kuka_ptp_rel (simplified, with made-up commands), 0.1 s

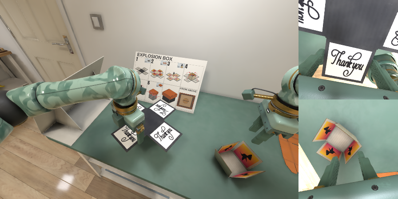R joints 101 80 -87 125 130 -114 18, 389 -360 977, 1 0 -100, 91 -42 0, 40. L joints 91 25 -80 112 127 -122 83, 421 65 953, -1 0 -100, -71 -71 0, 96. Torso joints 283. Base. Camera 173 -1 1326, 75 -1 -66, -1 -100 0

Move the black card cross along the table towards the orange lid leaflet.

R: PTP_REL {A1 -0.03, A2 0.00, A3 0.00, A4 -0.08, A5 -0.03, A6 0.04, A7 -0.11}
L: PTP_REL {A1 -1.91, A2 -0.09, A3 -0.33, A4 -0.29, A5 -2.48, A6 0.71, A7 -0.85}
L: GRIP(87.8)
